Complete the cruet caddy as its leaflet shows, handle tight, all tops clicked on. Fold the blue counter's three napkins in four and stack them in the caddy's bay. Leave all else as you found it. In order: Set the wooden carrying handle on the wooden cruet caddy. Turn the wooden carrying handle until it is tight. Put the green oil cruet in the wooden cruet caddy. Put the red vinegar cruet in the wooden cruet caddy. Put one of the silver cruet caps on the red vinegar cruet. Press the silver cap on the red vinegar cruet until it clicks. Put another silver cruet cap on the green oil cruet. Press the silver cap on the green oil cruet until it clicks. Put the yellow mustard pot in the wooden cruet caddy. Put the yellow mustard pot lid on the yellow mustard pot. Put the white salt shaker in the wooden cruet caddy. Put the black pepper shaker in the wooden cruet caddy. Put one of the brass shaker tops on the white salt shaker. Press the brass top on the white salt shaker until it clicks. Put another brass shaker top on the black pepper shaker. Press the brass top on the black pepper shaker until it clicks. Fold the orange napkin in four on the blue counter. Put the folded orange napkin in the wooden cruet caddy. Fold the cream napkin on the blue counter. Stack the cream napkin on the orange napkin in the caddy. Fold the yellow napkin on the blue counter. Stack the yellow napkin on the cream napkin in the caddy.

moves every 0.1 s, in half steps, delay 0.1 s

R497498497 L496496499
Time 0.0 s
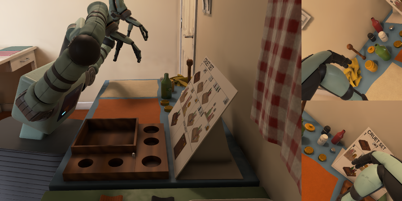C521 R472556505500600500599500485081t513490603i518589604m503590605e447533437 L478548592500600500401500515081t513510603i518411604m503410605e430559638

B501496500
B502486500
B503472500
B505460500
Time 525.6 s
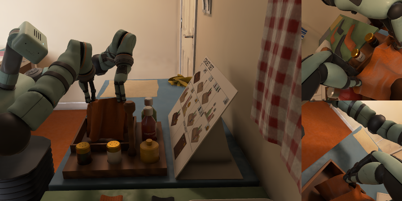C521 R443577455500600500500500600000t511542604i518541605m500545607e420562371 L470576455500600499500501600000t513468606i519457606m503460606e437565533

R498466548 L498464548
R498470554 L499470552
R498474557 L499476555e495484534
R498478557 L498478557e492488540
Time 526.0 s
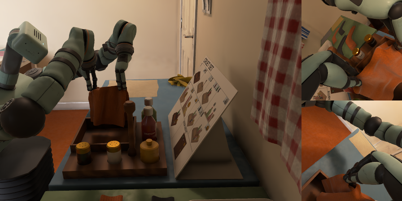C521 R443570466500600500499500600000t511542604i518541605m500545607e425557381 L471570466500600499500501600000t513468606i519457606m503460606e435562541

R498480557 L496480558e493498538
R499486558 L496484558e496500533
R498490557 L498488557503500500500e493504533
R496494555 L498496557e493510535
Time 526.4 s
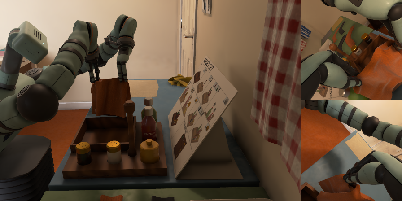C521 R443567479500600500499500600000t511542604i518541605m500545607e429554392 L471567479500600500500500600000t513468606i519457606m503460606e433561550

R498500554 L498500554e493510535
R499504555 L498502554
R498504554 L498506554
R496506550 L498506551
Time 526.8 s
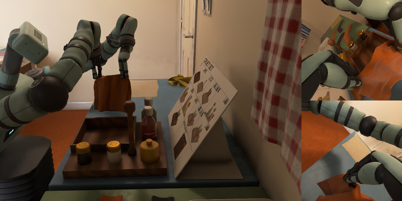C521 R443569491500600500499500600000t511542604i518541605m500545607e432553403 L471568492500600500500500600000t513468606i519457606m503460606e431563559

R498516542 L496514544
R498524534 L498524534
R497530523 L499530521
R497530511 L500530511
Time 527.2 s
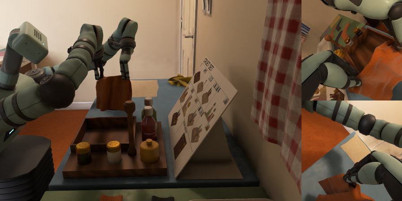C521 R443574499500600500500500600000t511542604i518541605m500545607e434555409 L471574500500600500500500600000t513468606i519457606m503460606e429567566

R499524504e506514500 L499524504
R497516500 L496516501
R496508499 L497506500
hold
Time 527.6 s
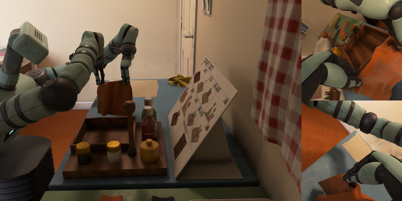C521 R443579500500600500500500600000t511542604i518541605m500545607e434557409 L471578501500600500500500600000t513468606i519457606m503460606e429570568

R499498499 L497498497
hold
hold
hold
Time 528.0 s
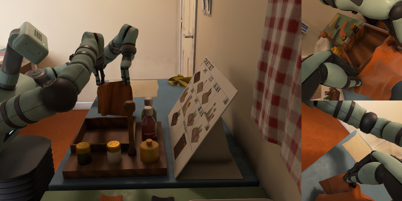C521 R443579500500600500500500600000t511542604i518541605m500545607e434557409 L471578501500600500500500600000t513468606i519457606m503460606e429570568

R497496497
L497496497
R497496497
R497498497 L497498497
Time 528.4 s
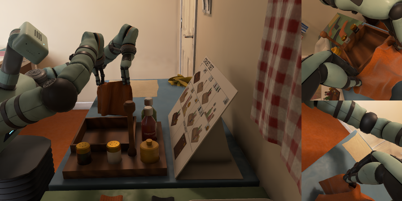C521 R443579500500600500500500600000t511542604i518541605m500545607e434557408 L471578500500600500500500600000t513468606i519457606m503460606e429570568

hold
hold
hold
R497502489 L497502489
R497508477 L497508477
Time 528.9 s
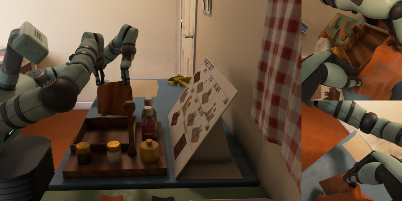C521 R443579500500600500500500600000t511542604i518541605m500545607e434557407 L471578500500600500500500600000t513468606i519457606m503460606e429571567

R498514467 L498514467
R498516462 L498516462
R499516458 L498514459497500500500
R498512456 L498512456
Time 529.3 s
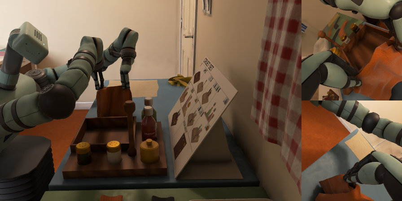C521 R443583493500600500500500600000t511542604i518541605m500545607e434560399 L471582493500600500500500600000t513468606i519457606m503460606e432573563

R497510455497500500500 L497510455
R498506453 L497506455
R498504453 L497504452499500499500
R497502452497500500500 L497502452
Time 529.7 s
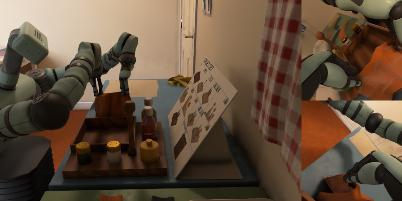C521 R443585482500600499500501600000t511542604i518541605m500545607e432563390 L471585483500600499500501600000t513468606i519457606m503460606e434574557

R497504452 L498504453497500500500
R498504453 L498506453
R498508456497500500500 L497508455497500500500
R497512458496500501500 L497510458496500499500
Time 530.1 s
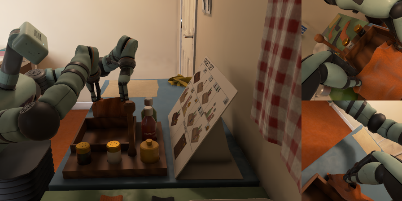C521 R443587472500600498500502600000t511542604i518541605m500545607e428564381 L471587472500600498500502600000t513468606i519457606m503460606e437575549

R498516459496500501500 L497514460
R498518462 L498518462497500500500
R498520465497500500500 L498522465497500500500
R500520466496500499500 L497522466496500499500
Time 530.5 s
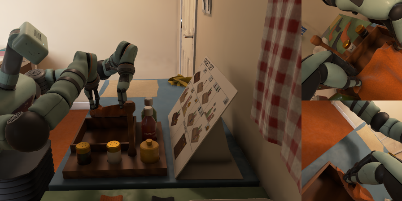C521 R443591463500600496500504600000t511542604i518541605m500545607e424567374 L471591463500600496500504600000t513468606i519457606m503460606e438578544

R498522467494500500500 L497522469496500499500
R497522469 L497522469
R498522470497500500500 L497522469497500500500
R497522472497500500500 L498522473496500499500
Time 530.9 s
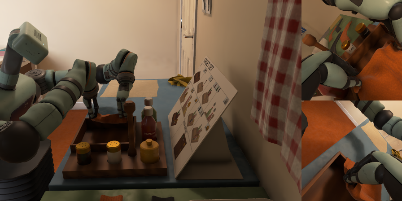C521 R443597455500600494500506600000t511542604i518541605m500545607e420570368 L471596455500600494500506600000t513468606i519457606m503460606e439581539

R497522475494500500500 L497522475494500500500
R500520475494500500500 L497520475494500500500
R498520476 L498520476
R497520475497500500500 L498520476496500499500
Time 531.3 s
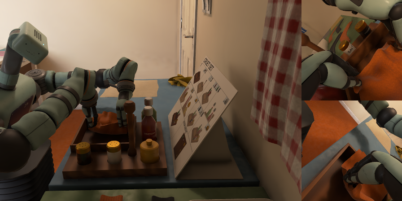C521 R443602449500600491500509600000t511542604i518541605m500545607e417572364 L471602449500600490500510600000t513468606i519457606m503460606e439586535

R498518476494500500500 L498518476
R498516476 L497516477497500500500
R497514477497500500500e484504485 L497514477497500500500
R497510477497500500500e486498489 L497510477
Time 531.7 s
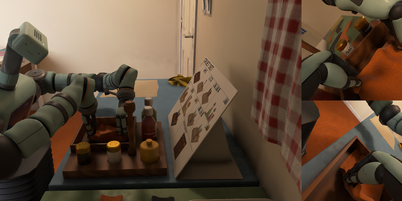C521 R443607443500599488500512599000t511542604i518541605m500545607e413573360 L471607443500599488500512599000t513468606i519457606m503460606e439588531

R497508477497500500500 L497508477497500500500
R498508479497500500500 L496508479
R498506482 L498506482
R498504484 L498504484497500497500
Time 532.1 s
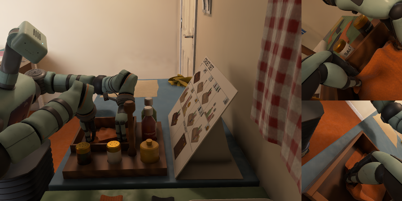C521 R443610438500599487500513599000t511542604i518541605m500545607e410573357 L471609438499599487500513599000t513468606i519457606m503460606e439590527

hold
L497498500
R499496501
hold
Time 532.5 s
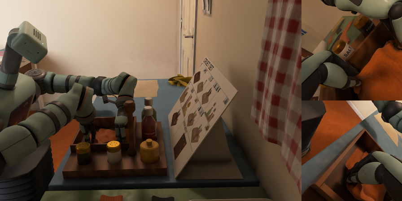C521 R443610436500599486500514599000t511542604i518541605m500545607e409573357 L471610436500599486500514599000t514468606i519457606m503461606e439590526

hold
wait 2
R499496504
hold
hold
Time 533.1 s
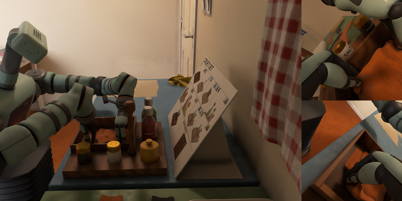C521 R443610436500599486500514599000t511542604i518541605m500545607e409573357 L471610436501599486500514599000t514468606i519457606m503461606e439590526

hold
Rt504516493i499490496m504490495 Lt501477490i497513494m501506496
R499498501t503502498i500500499m503498497 Lt500490496i498502498m501496499
Rt501485501i500512500m502509498 Lt499506498i499489500m501485500
Rt500479501i499515501m501513499 Lt499512499i500485500m501484500
Rt501478500i500513500m501512498 Lt499515499i499486499m501484499
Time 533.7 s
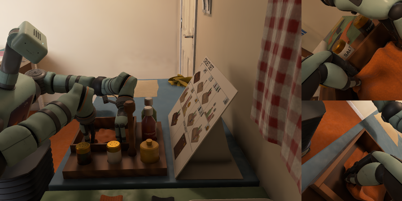C521 R443611436500599486500514599000t511537604i519547605m503549606e409573357 L471610436500599486500514599003t513468604i518452606m503452606e439590526

Rt501487500i499508500m501506499 Lt500510500i499492499m500492499
Rt500495500 Lt500504500i499498500m500494500
hold
Lt500499500m500495501
